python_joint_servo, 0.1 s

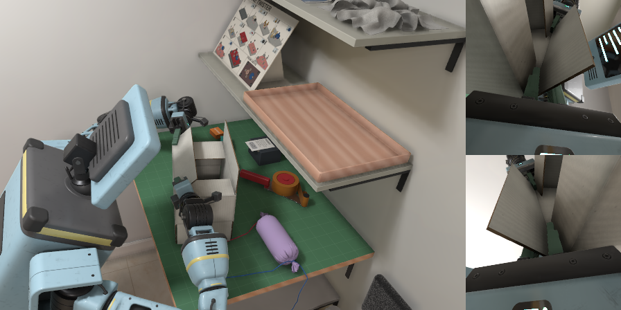R joints 111 39 -64 124 -79 32 65, 426 46 1050, 3 98 -21, 27 -21 -94, 14. L joints 115 56 -66 78 -18 101 -3, 480 261 1051, -47 -86 -21, -34 -5 94, 15. Torso joints 303. Base. Camera 149 -892 1861, 36 73 -58, 92 -39 7
right.servo_j([1.935, 0.677, -1.125, 2.158, -1.382, 0.565, 1.127])
right.gripper.move(0.014)
left.servo_j([2.014, 0.981, -1.160, 1.366, -0.315, 1.771, -0.044])
left.gripper.move(0.015)
torso.move(0.303)
base.move(0.000, 0.000, 0.000)

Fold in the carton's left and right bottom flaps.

right.servo_j([1.926, 0.679, -1.123, 2.152, -1.370, 0.566, 1.123])
right.gripper.move(0.013)
left.servo_j([2.011, 0.976, -1.163, 1.355, -0.304, 1.785, -0.032])
left.gripper.move(0.013)
